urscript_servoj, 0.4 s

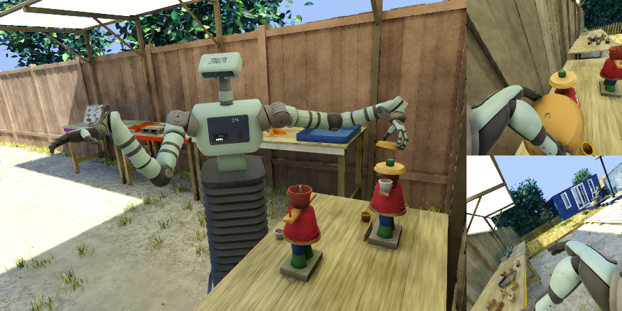R joints 56 14 43 110 27 -98 93, 576 -459 540, 93 25 -26, 26 -96 0, 81, tips 13 -22 96, 18 100 98, 4 101 98. L joints -26 69 64 59 144 -118 13, 198 699 347, 11 -50 -86, -98 -20 -1, 81, tips 13 16 101, 18 -91 103, 4 -95 101. Torso joints 289. Base. Camera 1473 23 728, -96 -1 -28, 2 100 -8
servoj([0.9700, 0.2528, 0.7528, 1.9245, 0.4724, -1.7043, 1.6194]) # right
rq_move(0) # right
set_thumb([0.013, -0.022, 0.096]) # right
set_index([0.018, 0.100, 0.098]) # right
set_middle([0.004, 0.101, 0.098]) # right
servoj([-0.4524, 1.2007, 1.1129, 1.0326, 2.5120, -2.0577, 0.2242]) # left
rq_move(0) # left
set_thumb([0.013, 0.016, 0.101]) # left
set_index([0.018, -0.091, 0.103]) # left
set_middle([0.004, -0.095, 0.101]) # left
set_torso([0.289])
set_base([0.000, 0.000, 0.0000])

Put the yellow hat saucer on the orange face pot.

servoj([0.9709, 0.2527, 0.7526, 1.9246, 0.4722, -1.7054, 1.6198]) # right
set_thumb([0.013, -0.022, 0.097]) # right
servoj([-0.4794, 1.1216, 1.1047, 1.4639, 2.4657, -1.9291, 0.4448]) # left
set_thumb([0.013, 0.007, 0.103]) # left
set_index([0.016, -0.078, 0.107]) # left
set_middle([0.004, -0.092, 0.102]) # left
set_base([0.000, 0.000, -0.0004])
